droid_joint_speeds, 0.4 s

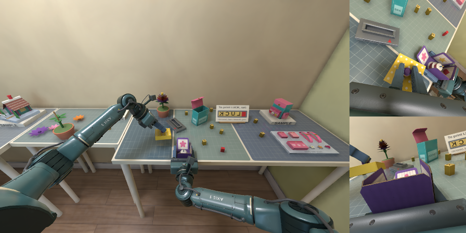R joints 53 2 -102 73 -42 -68 -68, 548 110 720, 96 27 -1, 27 -96 0, 66. L joints 46 40 -32 82 -100 77 -25, 578 220 795, 30 -58 -76, -74 -64 20, 17. Torso joints 257. Base. Camera 114 25 1203, 80 23 -56, 28 -96 0

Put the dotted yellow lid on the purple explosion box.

[0.00, 0.00, 0.00, 0.00, 0.00, 0.00, 0.00, 0.42, 0.52, -0.53, -0.18, -0.75, 0.24, 0.49, 0.12, 0.90, 0.000, 0.000, 0.000, 0.000]
